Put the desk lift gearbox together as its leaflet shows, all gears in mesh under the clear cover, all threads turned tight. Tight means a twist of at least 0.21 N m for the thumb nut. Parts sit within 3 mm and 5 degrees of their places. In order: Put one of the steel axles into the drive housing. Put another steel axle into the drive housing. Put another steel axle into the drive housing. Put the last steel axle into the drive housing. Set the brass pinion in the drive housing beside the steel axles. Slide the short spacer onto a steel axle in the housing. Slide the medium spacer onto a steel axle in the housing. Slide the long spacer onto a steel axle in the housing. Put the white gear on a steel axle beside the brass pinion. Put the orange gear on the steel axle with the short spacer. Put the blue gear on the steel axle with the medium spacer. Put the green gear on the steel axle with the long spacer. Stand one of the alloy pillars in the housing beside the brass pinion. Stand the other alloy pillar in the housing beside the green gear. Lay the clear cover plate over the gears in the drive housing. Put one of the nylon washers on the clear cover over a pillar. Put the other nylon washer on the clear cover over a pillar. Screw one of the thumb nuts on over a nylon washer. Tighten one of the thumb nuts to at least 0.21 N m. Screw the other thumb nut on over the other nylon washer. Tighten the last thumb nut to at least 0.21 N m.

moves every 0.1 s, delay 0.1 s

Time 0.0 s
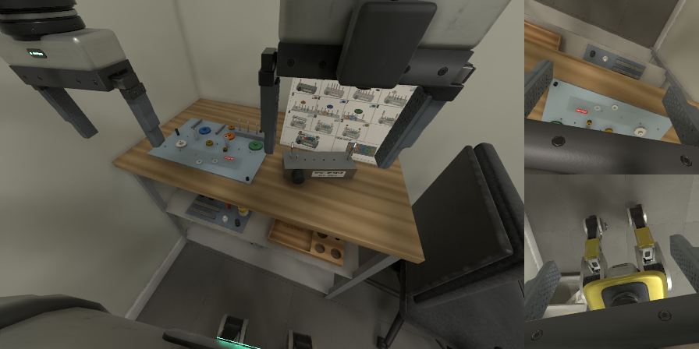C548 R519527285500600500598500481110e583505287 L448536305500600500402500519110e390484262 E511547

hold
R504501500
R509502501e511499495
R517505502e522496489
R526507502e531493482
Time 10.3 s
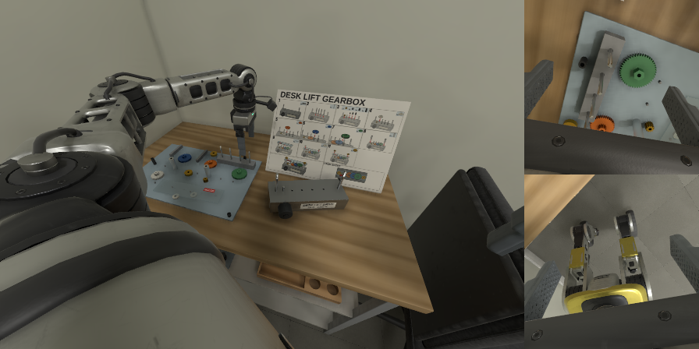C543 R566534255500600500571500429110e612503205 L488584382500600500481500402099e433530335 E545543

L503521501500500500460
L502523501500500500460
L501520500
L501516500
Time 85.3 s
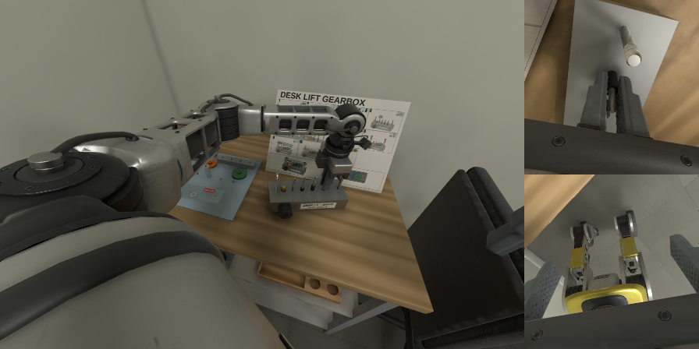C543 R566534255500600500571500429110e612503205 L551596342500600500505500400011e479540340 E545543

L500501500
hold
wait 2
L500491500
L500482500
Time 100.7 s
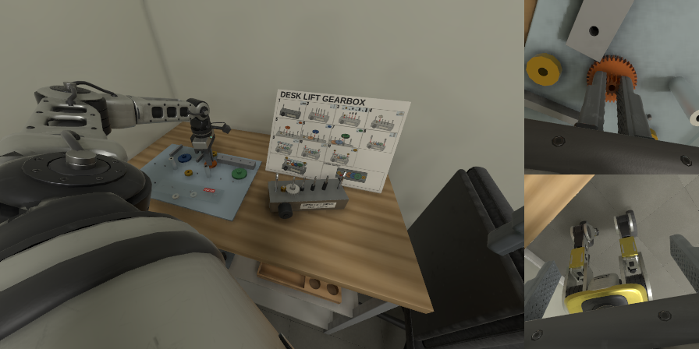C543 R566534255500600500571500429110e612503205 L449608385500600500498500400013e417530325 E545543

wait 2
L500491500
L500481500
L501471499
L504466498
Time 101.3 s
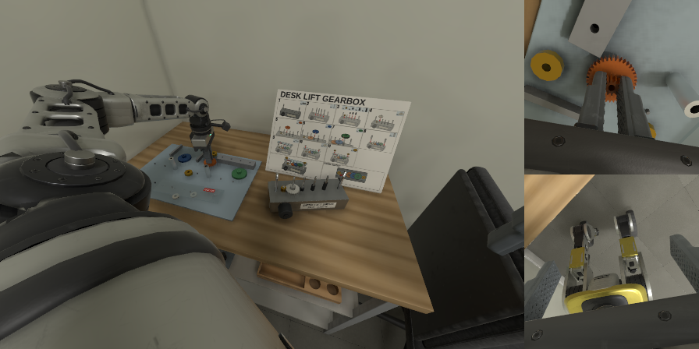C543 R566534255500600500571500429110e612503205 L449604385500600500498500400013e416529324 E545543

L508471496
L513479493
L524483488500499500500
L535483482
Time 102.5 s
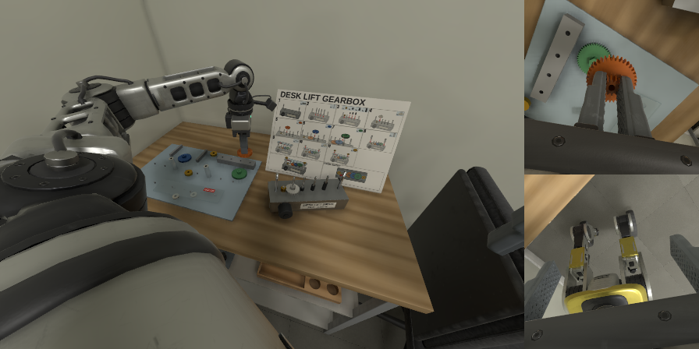C543 R566534255500600500571500429110e612503205 L490578364500600501502501400013e426531331 E545543

L548490475500499500500
L548493475500499500500
L549496474500499500500
L549499474500499500500
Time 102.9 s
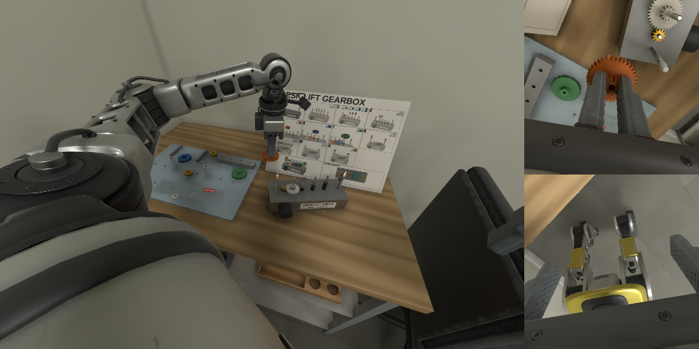C543 R566534255500600500571500429110e612503205 L511573353500600500504500400013e442533339 E545543

L545503476500499500500
L539508480
L526514487
L512517493
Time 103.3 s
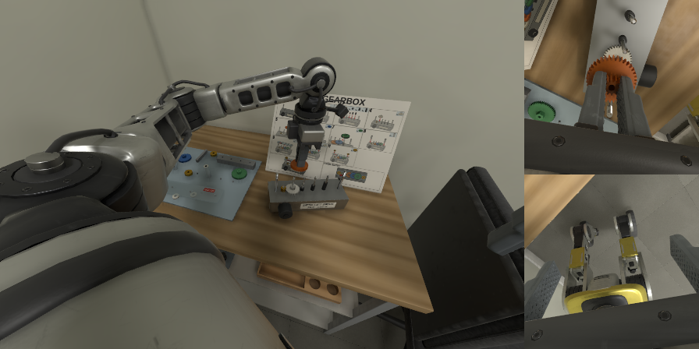C543 R566534255500600500571500429110e612503205 L530575343499600500505500400013e460535342 E545543

L503512498
hold
L500500500
hold
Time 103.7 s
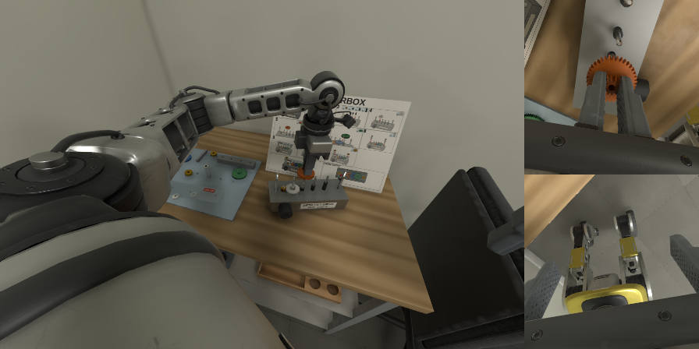C543 R566534255500600500571500429110e612503205 L534579341500600500505500400013e463538342 E545543

L500500500500499500500
L500504500500498500500
L500507500500497500500
L500508500
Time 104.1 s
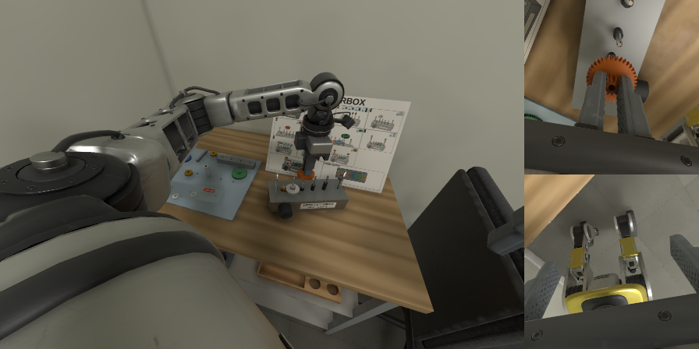C543 R566534255500600500571500429110e612503205 L534580341500600500507500400013e463538341 E545543

L500508500
L500511500
L500515500
L499518500
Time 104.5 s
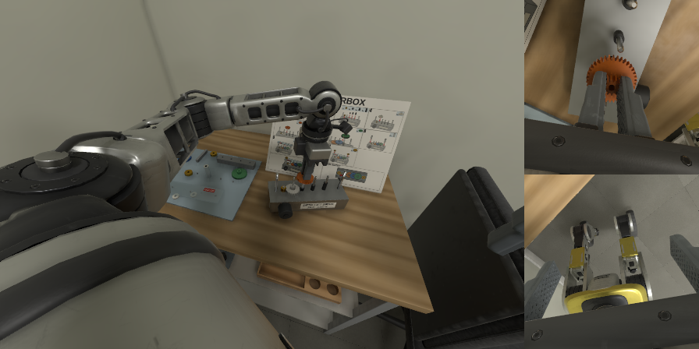C543 R566534255500600500571500429110e612503205 L534585341500600500508500400013e462539341 E545543

L500518501
L500515500
L500511500
L500509500
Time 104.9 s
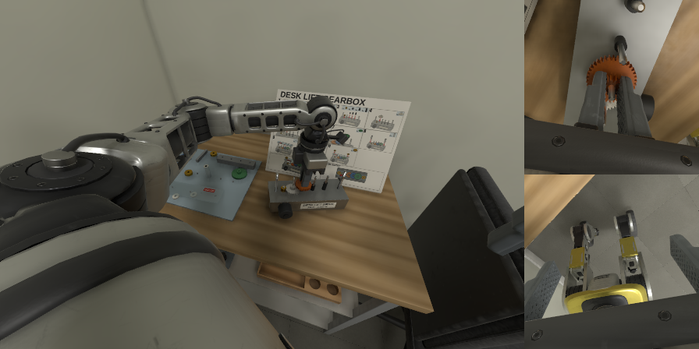C543 R566534255500600500571500429110e612503205 L534592341500600500508500400013e462542341 E545543

L500508500
hold
L500501500
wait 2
L500501500500500500513
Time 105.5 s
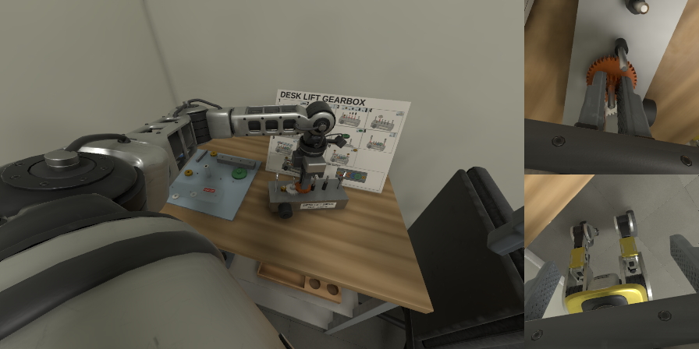C543 R566534255500600500571500429110e612503205 L534594341500600500508500400013e462543340 E545543

hold
hold
hold
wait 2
L500492500
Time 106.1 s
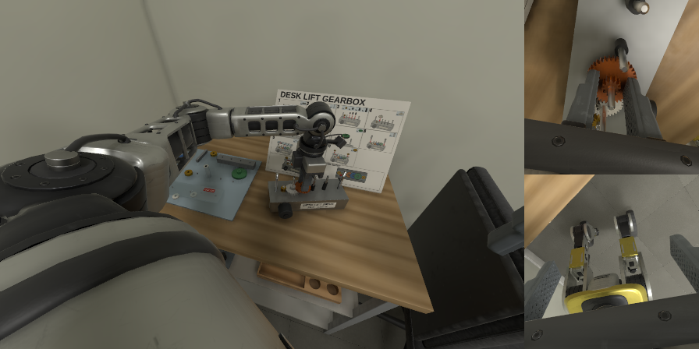C543 R566534255500600500571500429110e612503205 L534594341500600500508500400026e462543340 E545543

L500483500
L500473500
L499468501
L495467503
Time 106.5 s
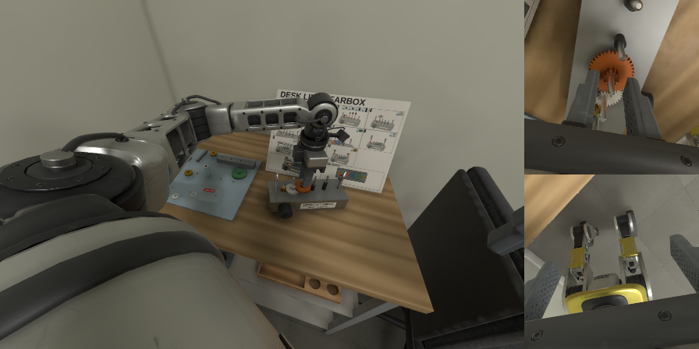C543 R566534255500600500571500429110e612503205 L534588341500600500508500400026e462541341 E545543

L487471506500501500503
L474481512500502500500
L462492518499503500500
L455499522499503500500
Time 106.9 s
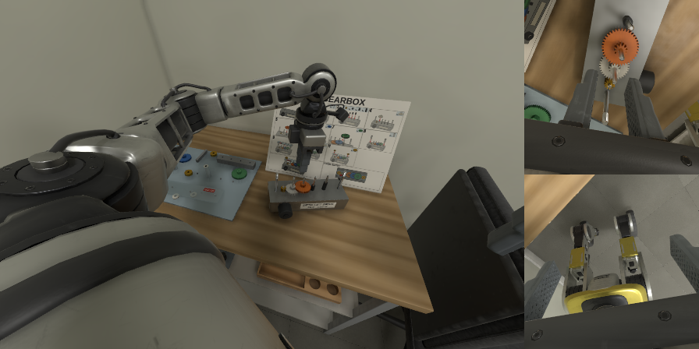C543 R566534255500600500571500429110e612503205 L528576344500600501507501400029e457536341 E545543

L452501522500503500500
L452502522500503500500
L452502523500503500500
L452503523500503501500
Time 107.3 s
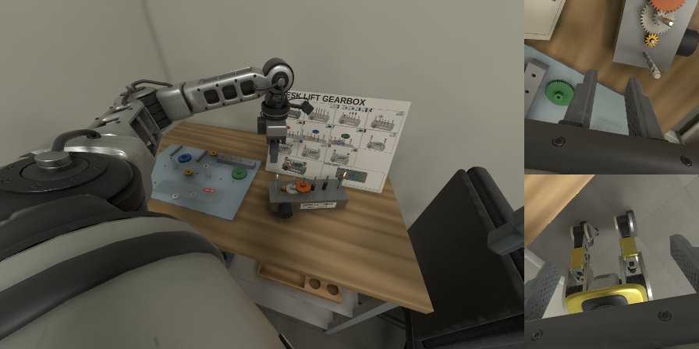C543 R566534255500600500571500429110e612503205 L508576353501600500502500400029e438534337 E545543

L452505523500504501500
L453505523500504500500
L453506523500503500500
L453506523500503500500
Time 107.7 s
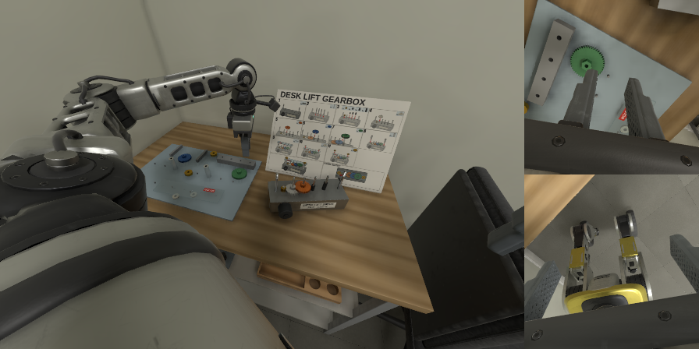C543 R566534255500600500571500429110e612503205 L487578363500600500497500400029e423530330 E545543

L452506522500503500500
L452506522500503500500
L452507522500504501500
L453506523501504501500
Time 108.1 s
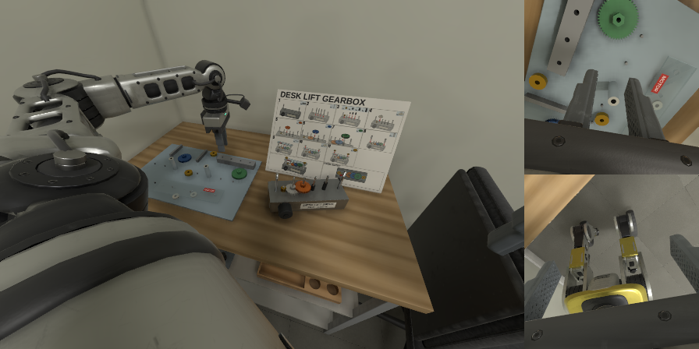C543 R566534255500600500571500429110e612503205 L466580373501600499492500400029e414526323 E545543

L453506523501503500500
L452506523500503500500
L452507523500504500500
L454507522500504500500
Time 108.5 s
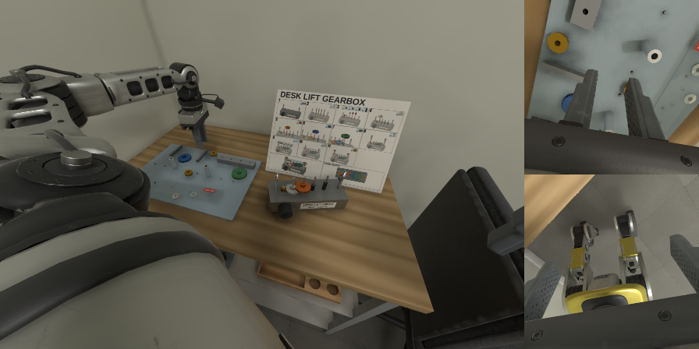C543 R566534255500600500571500429110e612503205 L445583383500600500487500401029e411524320 E545543

L455509521500503501500
L459514520501503501500
L465518518501503500500
L477519511
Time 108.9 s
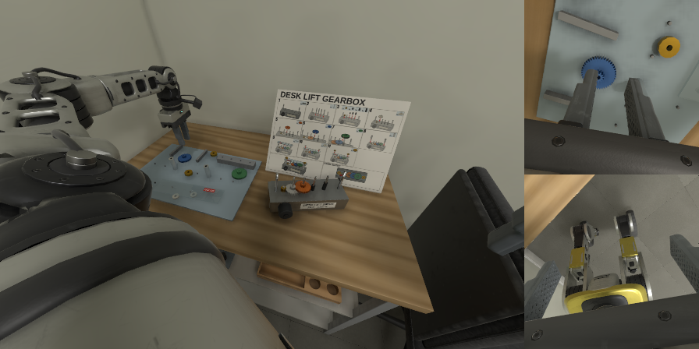C543 R566534255500600500571500429110e612503205 L426587392500600500482500402029e413525321 E545543

L489517506
L496510502
hold
hold
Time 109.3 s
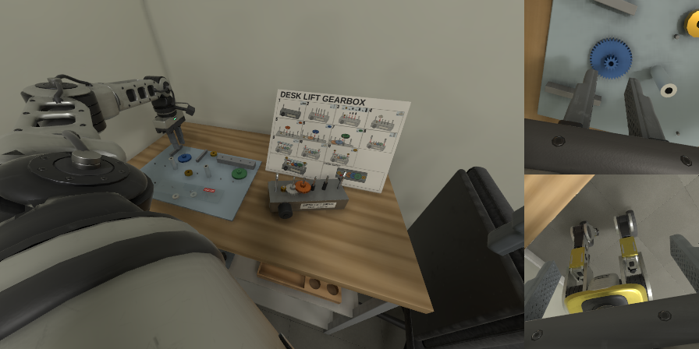C543 R566534255500600500571500429110e612503205 L419594395500600500481500402029e415528324 E545543

hold
L501508500
L501516500
L501524501
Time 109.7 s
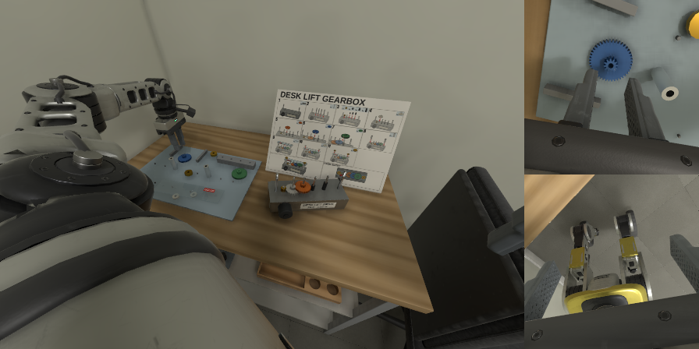C543 R566534255500600500571500429110e612503205 L419596395500600500481500402029e416528324 E545543

L500526501500499500500
L500523500
L499516500
L500509500
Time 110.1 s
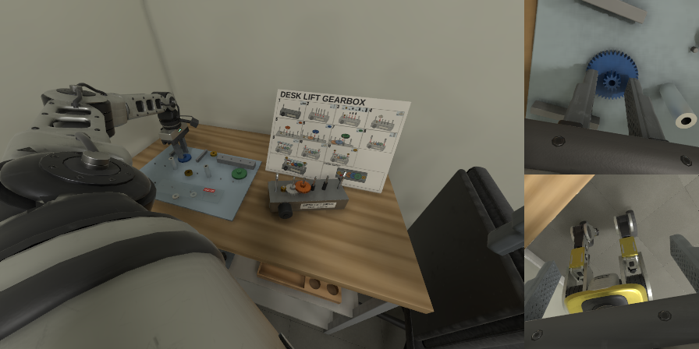C543 R566534255500600500571500429110e612503205 L419606395500600500481500402029e418531326 E545543

hold
L500500500
L500499500500500501471
hold
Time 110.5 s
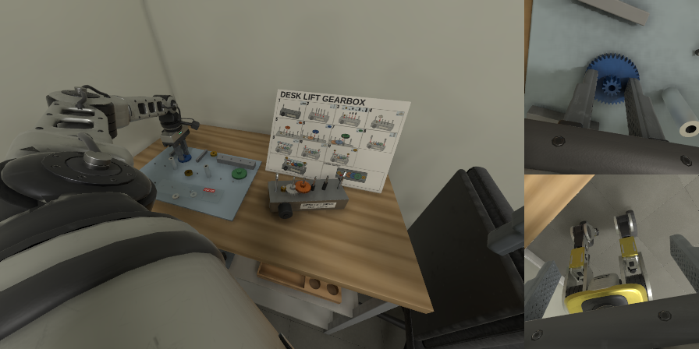C543 R566534255500600500571500429110e612503205 L419608395500600500481500402029e418532326 E545543

L500500500500500500500
hold
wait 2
L500492500
L500483500
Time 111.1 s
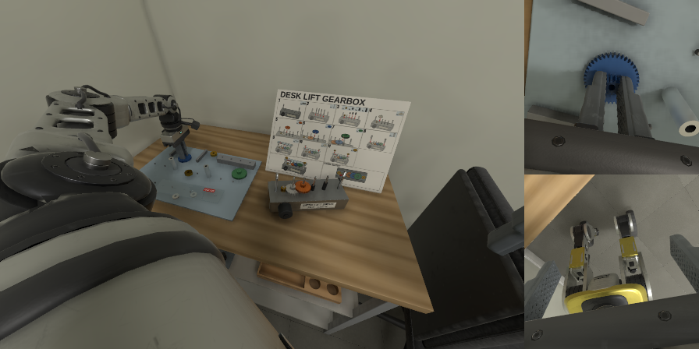C543 R566534255500600500571500429110e612503205 L419607395500600500481500402013e418532326 E545543

L501471499
L505465497
L517466492
L531472487500499500500
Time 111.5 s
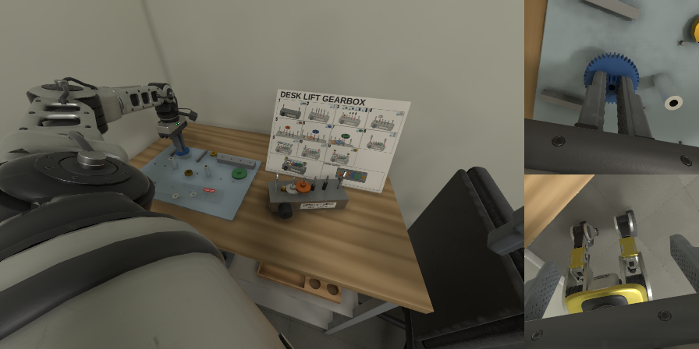C543 R566534255500600500571500429110e612503205 L420596395500600500481500402013e415528324 E545543

L541479482500498500500
L545485480499497499500
L547489479499497499500
L548491479500497500500
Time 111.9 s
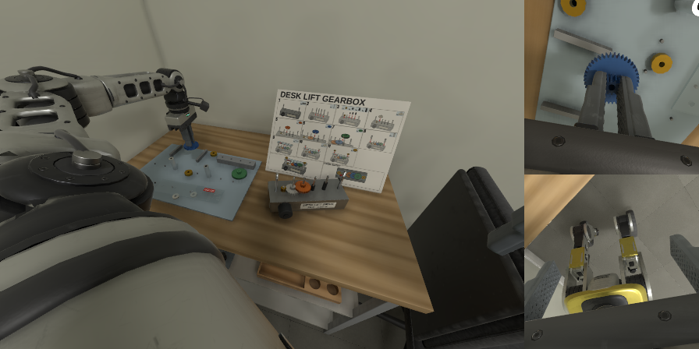C543 R566534255500600500571500429110e612503205 L436587388500600500484500401013e412524320 E545543

L549491479500497500500
L549491479499497499500
L549491479499497499500
L548491479500497500500
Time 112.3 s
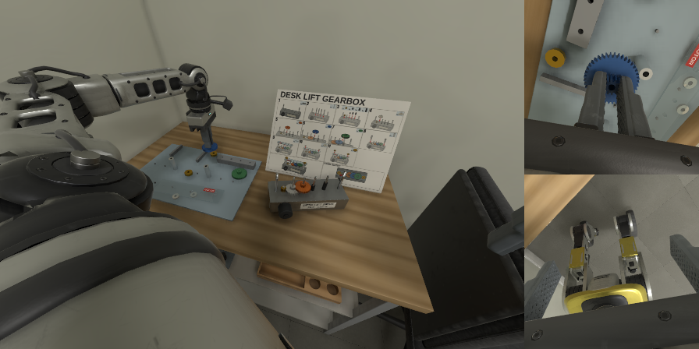C543 R566534255500600500571500429110e612503205 L457582379500600500488500401013e413525322 E545543

L548491479500497500500
L548491479500497500500
L548491479499497500500
L549491479499497499500e527508518
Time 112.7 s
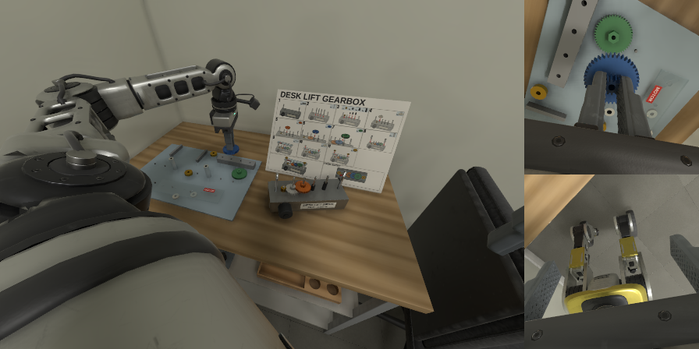C543 R566534255500600500571500429110e612503205 L478579370500600500493500400013e420529327 E545543

L549492479500497500500e530509517
L548492479500497500500e534509517
L548494478500497500500
L548494479500497499500
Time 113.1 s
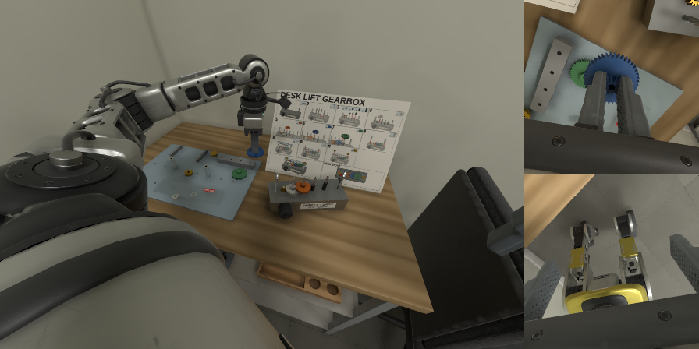C543 R566534255500600500571500429110e612503205 L499575361500600500498500400013e433534335 E545543

L549496478
L549498478500498500500
L549499479500497500500e545498508
L548500479500497500500e543489506
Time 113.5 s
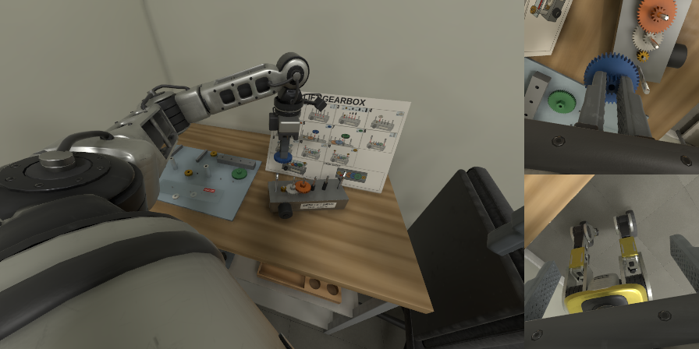C543 R566534255500600500571500429110e612503205 L520573351500600500501500400013e451537340 E545543

L544504481500498499500e539490503
L538509483500498499500
L525514489
L511516495
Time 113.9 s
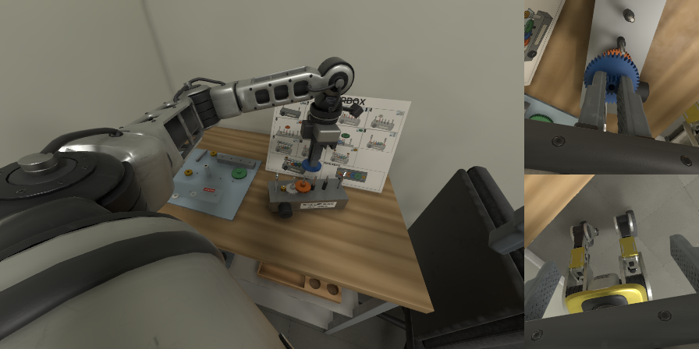C543 R566534255500600500571500429110e612503205 L539575343500600500505500400013e468534342 E545543

L503510499
hold
L500500500
hold
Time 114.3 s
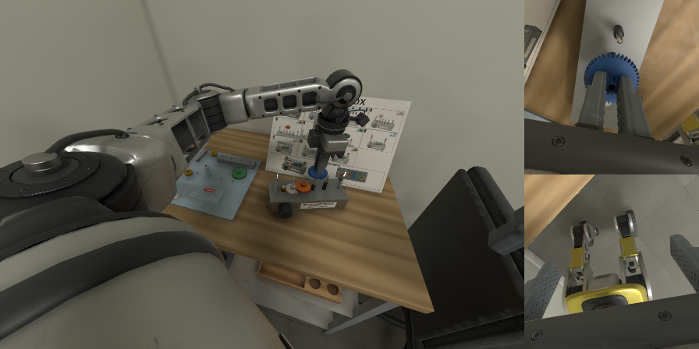C543 R566534255500600500571500429110e612503205 L542579342500600500505500400013e471536341 E545543

hold
L500503500500498500500
L500507500500497500500
L500508500
L500507500
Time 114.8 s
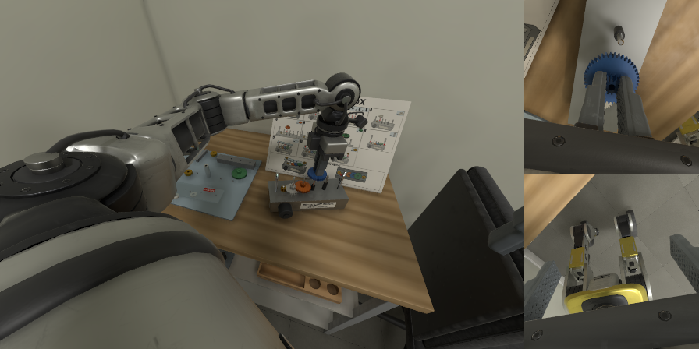C543 R566534255500600500571500429110e612503205 L542581342500600500508500400013e471537341 E545543

L499509500
L499512500
L500514500
L500514500
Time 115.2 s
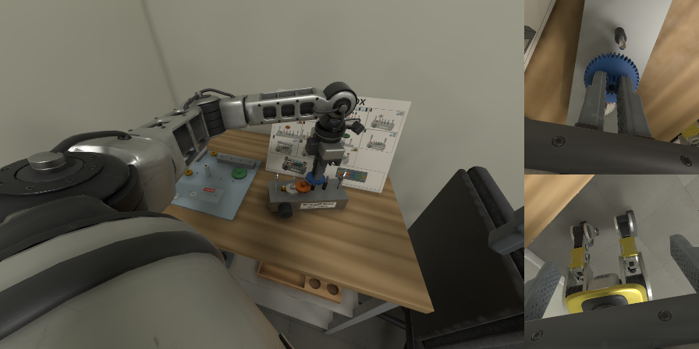C543 R566534255500600500571500429110e612503205 L542585342500600500508500400013e470539341 E545543

L500512500
L500509500
L500507500
L500507500
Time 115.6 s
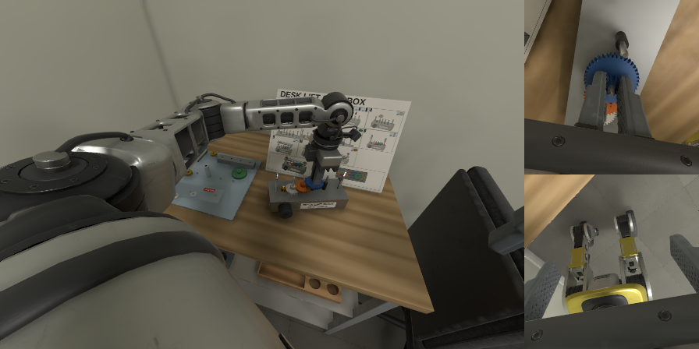C543 R566534255500600500571500429110e612503205 L542590342500600500508500400013e470541341 E545543

L500505500
hold
hold
L500501500500500500513
hold
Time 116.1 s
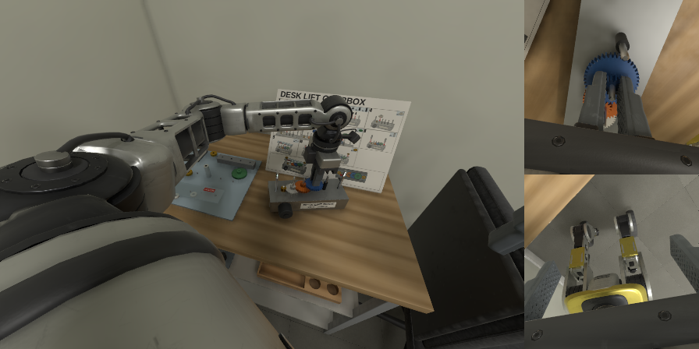C543 R566534255500600500571500429110e612503205 L542591342500600500508500400013e470541341 E545543

hold
hold
hold
hold
L500492500
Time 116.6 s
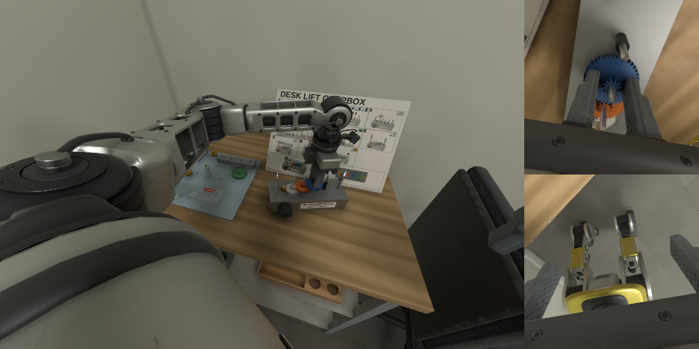C543 R566534255500600500571500429110e612503205 L542591342500600500508500400026e470541341 E545543

L500483500
L500473500
L498468501500500501503
L489471505500499501500
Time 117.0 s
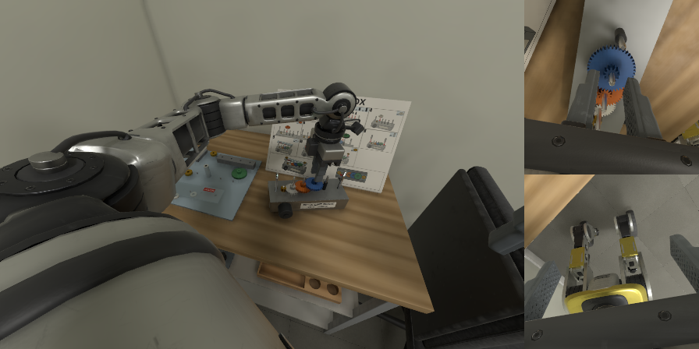C543 R566534255500600500571500429110e612503205 L542583342500600500508500400026e470539341 E545543

L478478510500497500500
L464488517500495500500
L456496521500495500500
L452502523499494500500
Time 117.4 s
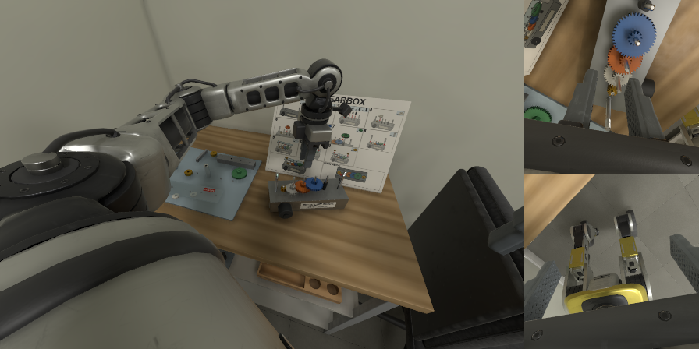C543 R566534255500600500571500429110e612503205 L530575347500600500513500401029e462535342 E545543

L452504523499494500500
L452507523500494500500
L453511522500494501500
L457514520500494501500
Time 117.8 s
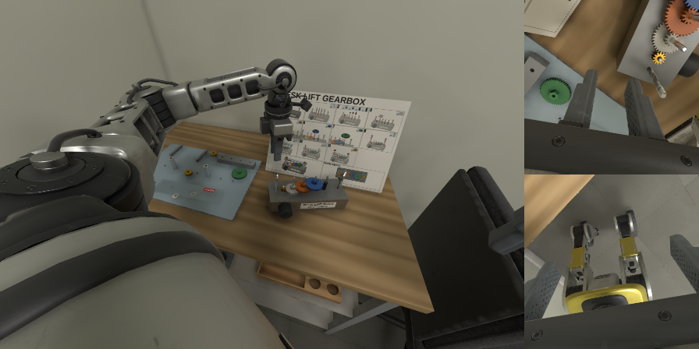C543 R566534255500600500571500429110e612503205 L509577357501600500522500402029e443534339 E545543

L463514518500495500500
L472512514500496500500
L478511510500497500500
L478513510500497500500
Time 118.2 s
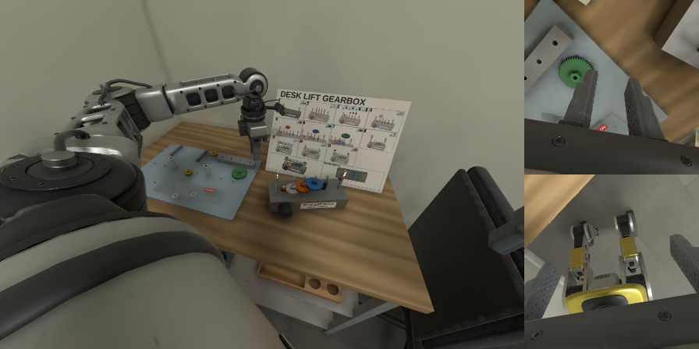C543 R566534255500600500571500429110e612503205 L495583364500600500529500404029e430532334 E545543

L474517512500496501500
L472523514500495500500
L474528513501495500500
L481526509
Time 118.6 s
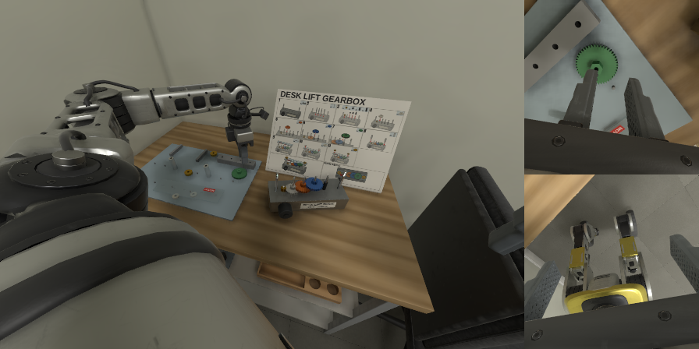C543 R566534255500600500571500429110e612503205 L484591369500600500535500406029e424532330 E545543

L491520504500499500500
L497511502500499500500
hold
hold
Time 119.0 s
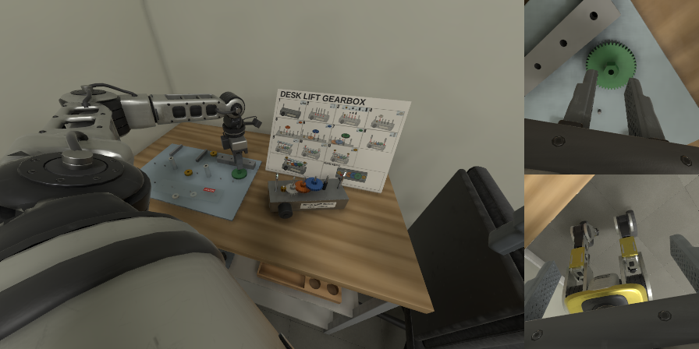C543 R566534255500600500571500429110e612503205 L480599371500600500537500407029e422532329 E545543

hold
L500503500500506500500
L500506500500512500500
L499509500500515500500
L499509500500515500500
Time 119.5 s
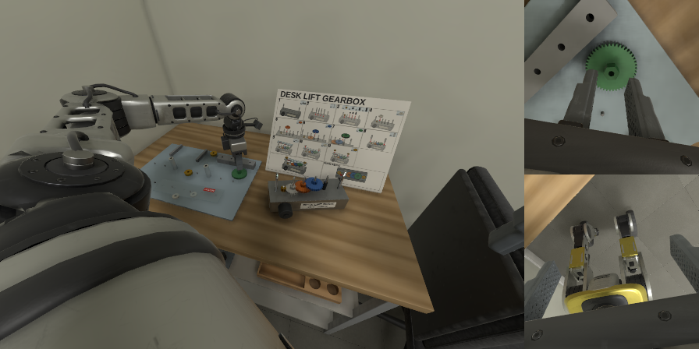C543 R566534255500600500571500429110e612503205 L480600371500600500529500404029e423532329 E545543

L500510500500512500500
L500511500500509500500
L500512499500505500500
L500510499
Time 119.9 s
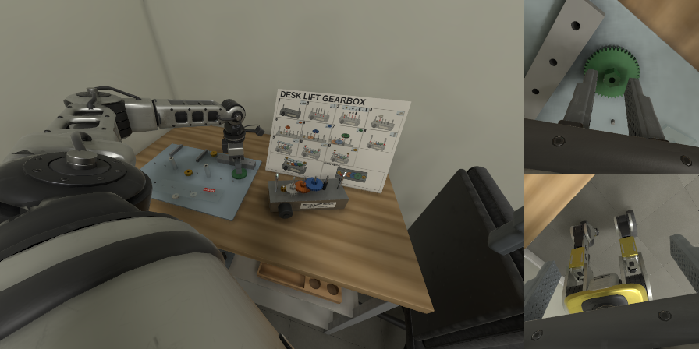C543 R566534255500600500571500429110e612503205 L480604371500600500510500401029e423533329 E545543

L500506500
hold
hold
L500500500500500500471
